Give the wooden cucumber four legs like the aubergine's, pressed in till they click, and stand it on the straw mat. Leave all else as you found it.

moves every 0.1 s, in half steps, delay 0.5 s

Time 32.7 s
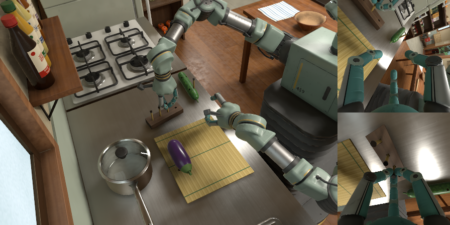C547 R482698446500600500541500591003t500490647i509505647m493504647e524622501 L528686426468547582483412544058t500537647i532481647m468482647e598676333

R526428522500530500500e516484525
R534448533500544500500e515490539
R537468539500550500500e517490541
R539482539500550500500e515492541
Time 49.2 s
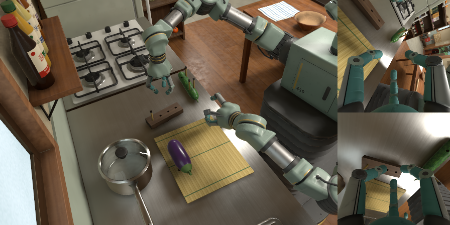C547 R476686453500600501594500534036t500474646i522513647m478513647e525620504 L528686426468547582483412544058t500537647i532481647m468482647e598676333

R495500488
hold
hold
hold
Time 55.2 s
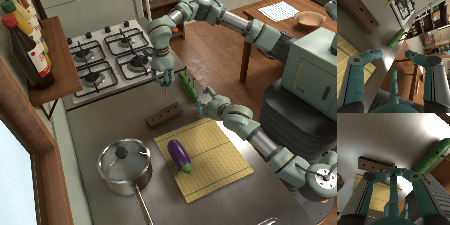C547 R484683469499600500594501534003t500490647i508505647m492505647e527633529 L522691442470547583484412544058t500537647i532481647m468482647e588679345

R525522538 L495502514
R513514515
hold
hold
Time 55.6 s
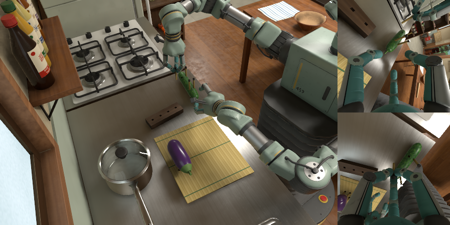C547 R495681489499600500594501534003t500490647i507505647m492505647e537638547 L519693449470547583484412544058t500537647i532481647m468482647e584679351

R504496500
hold
hold
hold
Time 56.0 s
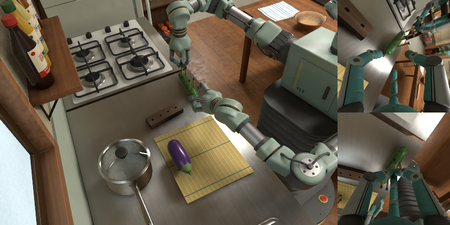C547 R499685496500600500594500534003t500490647i507505647m492505647e540642551 L518694451470547583484412544058t500537647i532481647m468482647e583680352

hold
R500502504 L499512516
R498506506 L494526532
R497512508 L488540549
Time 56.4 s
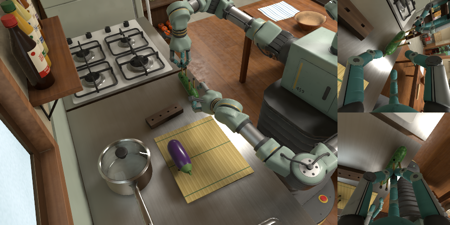C547 R500685496500600500594500534003t500490647i507505647m492505647e540642551 L518694451470547583484412544058t500537647i532481647m468482647e583680352

R500514504 L484544553
R502514502 L484540553
R504516500 L484534549
R504516498 L487526545
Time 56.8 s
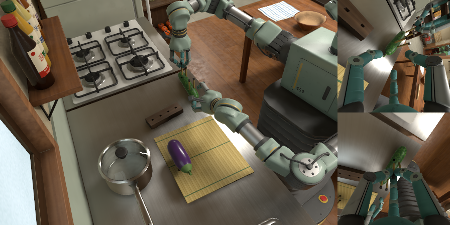C547 R499685496500600500594500534003t500490647i507505647m492505647e540643551 L517696453470547583484412544058t500537647i532481647m468482647e582680354

R504518498 L489522543
R502518500 L492514529
R502518500
R502514500
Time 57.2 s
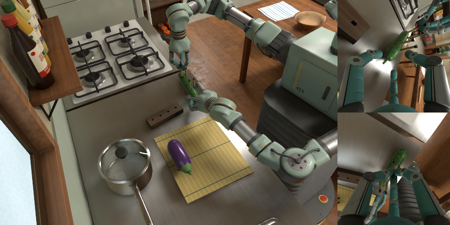C547 R499688497500600500594500534003t500490647i507505647m492505647e540644552 L514703462470547583484412544058t500537647i532481647m468482647e579684362

R504510498
hold
hold
hold
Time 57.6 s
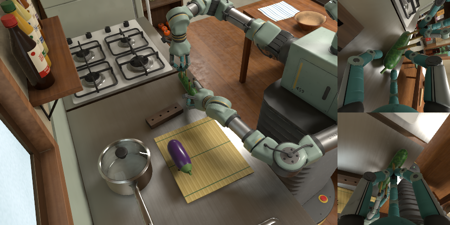C547 R499692497500600500594500534003t500490647i507505647m492505647e540646552 L512706468470547583484412544058t500537647i532481647m468482647e578686367

hold
Rt500499500i499499499m503499498 Lt500495500i496503500m505502500
Rt500501500i499500500m501500500
Rt500499500i501501500m499501500 Lt500495500i495503500m505503500
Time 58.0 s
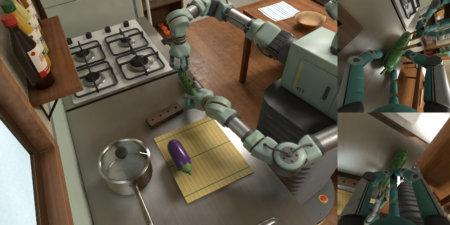C547 R499693497500600500594500534003t500490647i507505647m492505647e540647553 L512706468470547583484412544058t500537647i532481647m468482647e578686367

Rt500498500i502502500m497501500 Lt500496500i495502500m504503500
Rt500496500i503502500m496502500 Lt500497499i495502499m504503499
Rt500495500i505503500m495503500 Lt500498500i498501500m502501500
Ri504502500 Lt500497500i496502499m504502499
Rm498501500 Lt500500501i501500500m500500501
Li501500500m499500500
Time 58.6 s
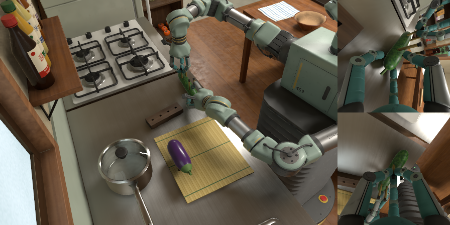C547 R499693497500600500594500534005t500489647i509506647m491505647e540647553 L512706468470547583484412544048t500532647i528484647m473484647e578686367

Lt500501500m499499500
R504484500e496502498
R504462500
R504446500
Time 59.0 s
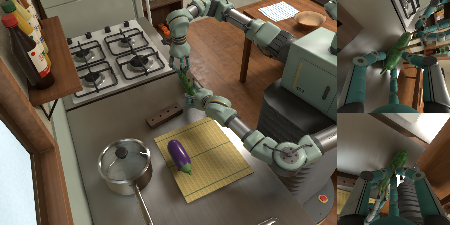C547 R499693497500600500594500534015t500484647i513508647m486508647e540647553 L512706468470547583484412544040t500528646i524486646m476486646e578686367

R504440498
R504452498
R504470498
hold
hold
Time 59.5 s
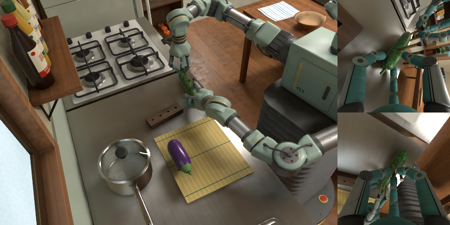C547 R499691497500600500594500534016t500484647i514508647m486508647e539646552 L512706468470547583484412544042t500529647i525486646m475485646e578686367

hold
hold
hold
hold
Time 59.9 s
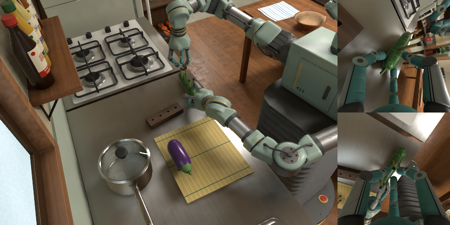C547 R499684496500600500594500534016t500484647i514508647m486508647e540642551 L512706468470547583484412544042t500529646i525486646m475485646e578686367

R502504500t500506500i495497500m506497500
R500510500
R500514500t500506500i495497500
R500512500t500506499i495496499m506497499
R502510498t500506499i495496499m506497499
R502508498t500504499i497498499m503498499
R504508498t500504498i495497497m505497497
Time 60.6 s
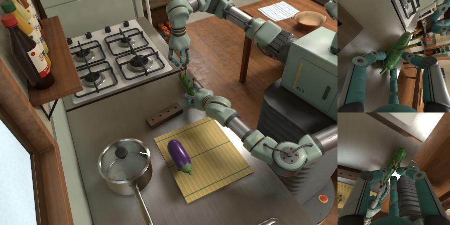C547 R499684496500600500594500534009t500488647i511507647m489506648e540643551 L512706468470547583484412544042t500529646i525486646m475485646e578686367

R504510500t500504498i494497497m506496497
R506522500
R508532503
R510532503
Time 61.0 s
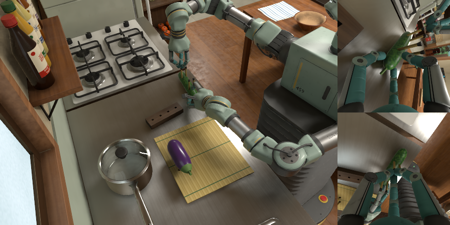C547 R498687496500600500594500534000t500493647i507504647m493504648e539644551 L512706468470547583484412544042t500529647i525486646m475485646e578686367

R510536505t500507496i493497496m509496495
R506534504t500507497
Li499500500
Ri492498498
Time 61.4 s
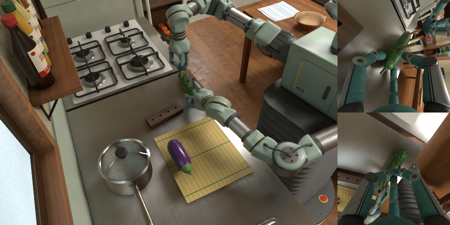C547 R499689496499600500594501534000t500492647i506503646m493503647e539645552 L512706468470547583484412544042t500529647i526485646m475485646e578686367

hold
hold
Li498500500
R506530504
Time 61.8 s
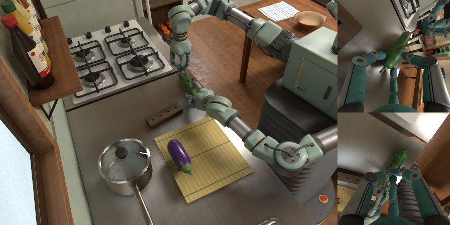C547 R499689496498600500594502534000t500492647i507502645m493502646e540646553 L512706467470547583484412544043t500529646i526485646m475485646e577686368

R504518504
R500502502
R500484502
R502470502
